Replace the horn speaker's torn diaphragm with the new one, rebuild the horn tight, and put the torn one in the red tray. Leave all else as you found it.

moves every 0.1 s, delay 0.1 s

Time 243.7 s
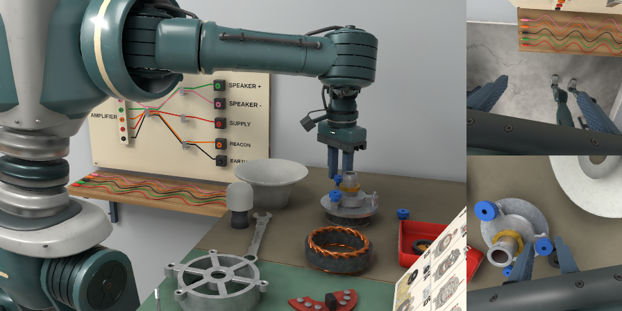C519 R557604511500600500440500580033e542527441 L386562602500600501586500449110e425539546

R500501500500533500500
R500500500500558500500
R500500500500563500500e500499500
R500500500501563500493
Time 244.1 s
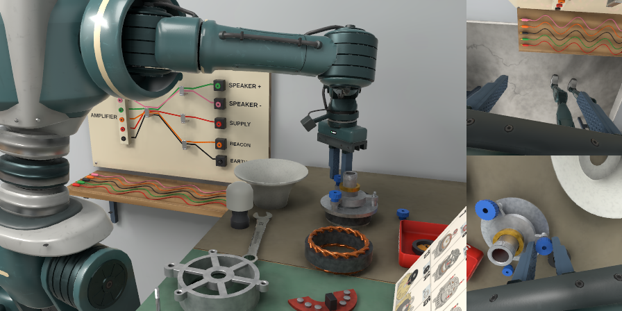C519 R557604511500600500458500591025e542527441 L385562602500600501586500449110e425539546

R500500500501563500504
R500500500501564500500e500500499
R500500500501563500500
R500500500501563500500
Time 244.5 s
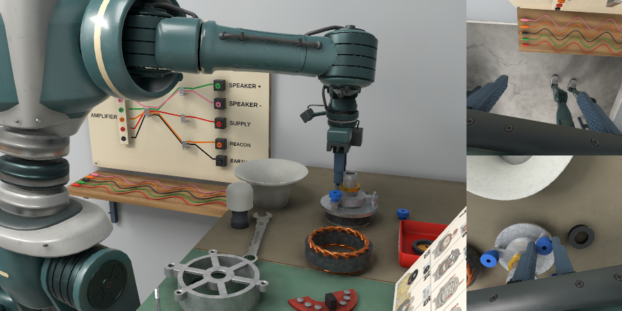C519 R557604511500600500545500589025e542527441 L386562602500600501586500449110e425539546

R500500500501563500500e500500498
R500500500501564500500
R500500500501563500500
R500500500501563500500e500499499
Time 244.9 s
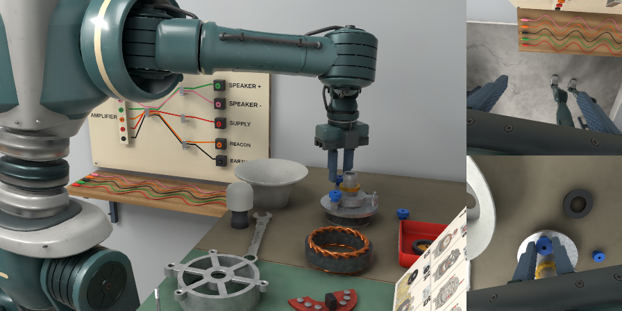C519 R557604511500600500598500520025e542527441 L386562602500600501586500449110e425539546

R500500500501563500500
R500500500500564500500
R500500500500563500500
R500500500500563500500
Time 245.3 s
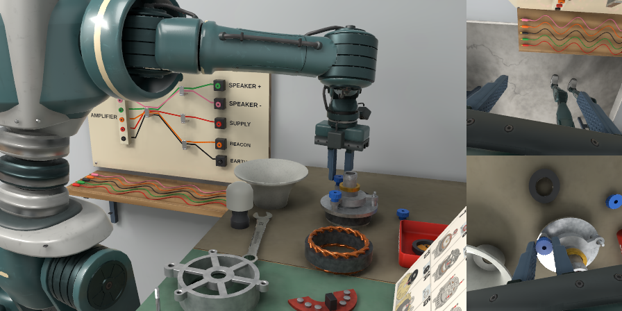C519 R557604511500600500577500437025e542527441 L385562602500600501586500449110e425539546

R500500500500563500500e500499500
R500500500500563500500
R500500500501564500500
R500500500501562500500
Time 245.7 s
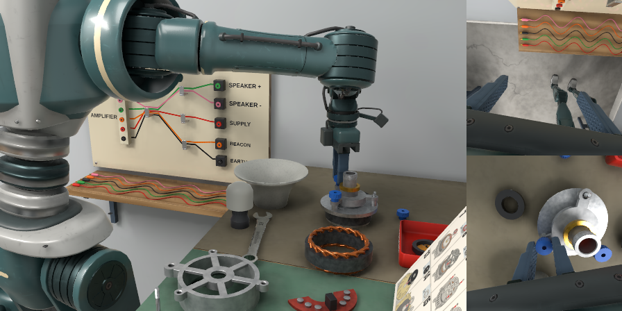C519 R557604511500600500498500400025e542527441 L385562602500600501586500449110e425539546

R500500500501563500500e500499499
R500501500501564500500
R500501500501560500500
R500500500500538500500
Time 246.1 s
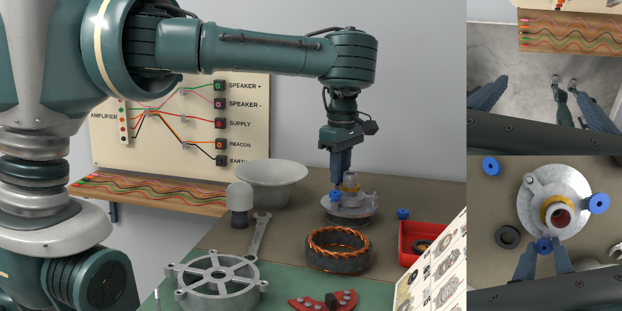C519 R557604511500600500421500439025e542528441 L386562602500600501586500449110e425539546

R500500500500515500500
hold
hold
R500500500500475500510
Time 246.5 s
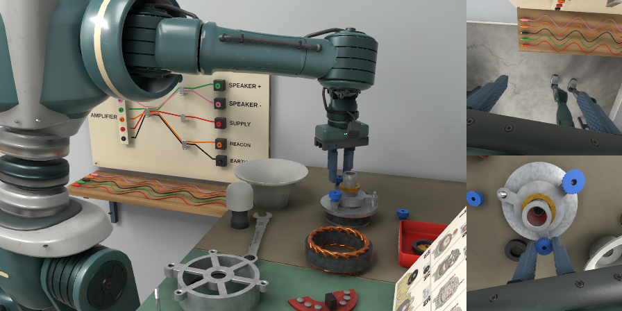C519 R557604511500600500405500470025e542528441 L386562602500600501586500449110e425539546

R500500500500450500508e501497502
R500500500500437500500
R500500500500437500500
R500500500500436500500
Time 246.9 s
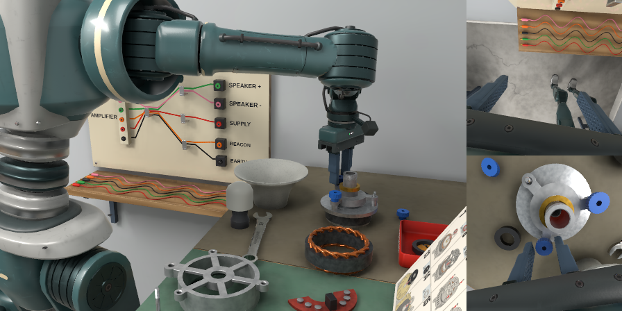C519 R557605511500600500435500424033e542527441 L386562602500600501586500449110e425540546

R500501500499437500500
R500500500499437499500
R500500500500438499500e500496499
R500500500500437500500
